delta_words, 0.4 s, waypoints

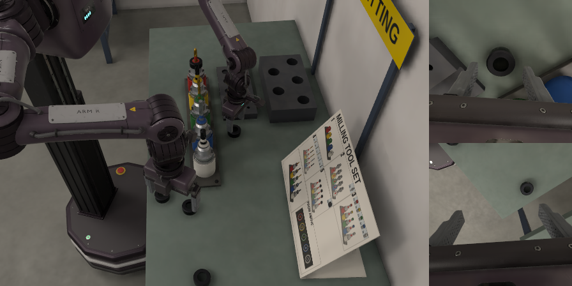R -107 865 536, -1 100 1, 90 1 -44, 110. L 68 1114 1002, 0 100 0, -57 0 -82, 65. Base. Camera 1174, -1 78 63, 100 1 0

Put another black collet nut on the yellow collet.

R up 2 away 4 tipaway 0 L left 2 down 29 away 4 tipaway 0 B500500500
